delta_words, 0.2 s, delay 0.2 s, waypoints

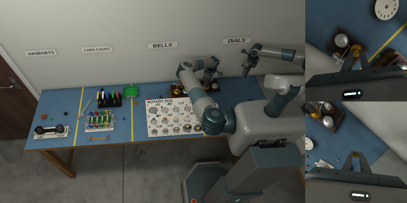R 700 1255 1138, 0 100 0, 84 0 55, 25. L 423 1358 1133, 0 100 0, -63 0 -77, 25. Base. Camera 1421, -2 81 58, 100 2 0

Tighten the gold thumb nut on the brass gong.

R left 1 up 1 close 25 L right 0 cw 28 close 25 B500500500
